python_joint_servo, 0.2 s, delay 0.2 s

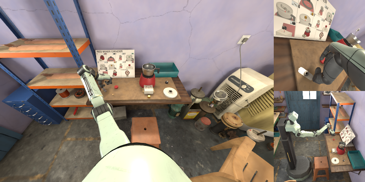R joints -33 55 59 -39 -103 67, 758 284 76, 2 -3 -100, 68 -73 4, 19, tips 22 29 128, 23 82 130, 8 52 89, -13 48 80. Torso joints 464. Base. Head 0 46. Camera 111 1 665, 69 0 -72, 0 -100 0
arm.servo_j([-0.568, 0.965, 1.023, -0.689, -1.790, 1.168])
arm.gripper.move(0.019)
arm.move_thumb(0.022, 0.029, 0.128)
arm.move_index(0.023, 0.082, 0.130)
arm.move_middle(0.008, 0.052, 0.089)
arm.move_ring(-0.013, 0.048, 0.080)
torso.move(0.464)
base.move(0.000, 0.000, 0.000)
head.move(-0.001, 0.803)

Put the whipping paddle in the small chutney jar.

arm.servo_j([-0.613, 1.007, 0.876, -0.692, -1.766, 1.310])
arm.gripper.move(0.018)
arm.move_index(0.023, 0.082, 0.131)
arm.move_middle(0.008, 0.053, 0.090)
arm.move_ring(-0.013, 0.049, 0.079)
head.move(-0.004, 0.803)
